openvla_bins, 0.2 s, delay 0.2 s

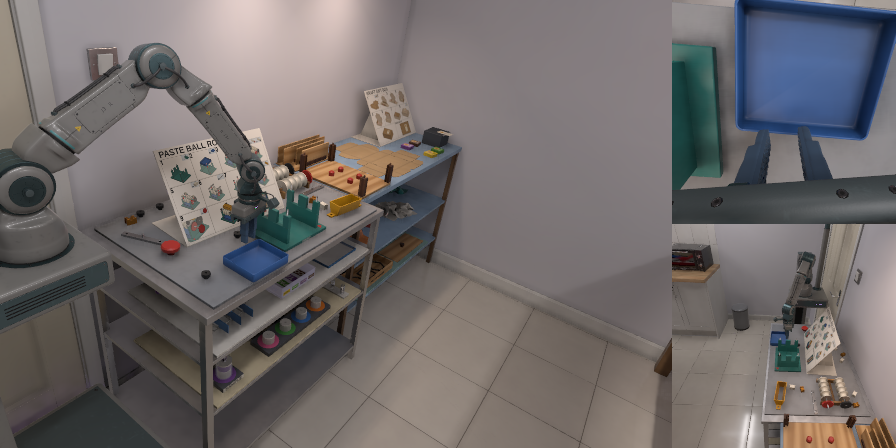R -265 37 1391, -12 87 48, -44 39 -81, 27. Base. Camera 804, 12 -87 -48

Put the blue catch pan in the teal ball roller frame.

127 131 119 136 71 96 62 128 128 128
